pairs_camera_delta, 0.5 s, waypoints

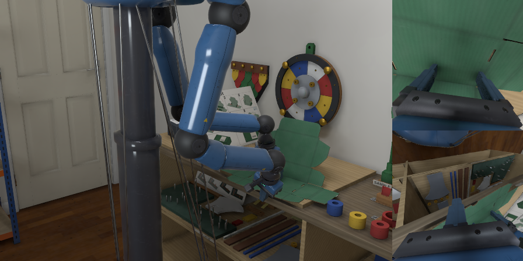R 247 242 1496, -2 64 77, -67 -58 47, 0. L 299 175 1682, 15 89 43, -74 -19 65, 93. Base. Camera 685, 0 -96 -29

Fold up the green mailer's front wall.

R: position x=+14 y=+10 z=+17 rotation rx=+0.0 ry=+0.0 rz=+0.1 grip=+1 | L: position x=-1 y=+12 z=+4 rotation rx=-0.5 ry=+0.3 rz=+0.7 grip=+1 | base forward=+0 left=+1 turn_left=+0.0
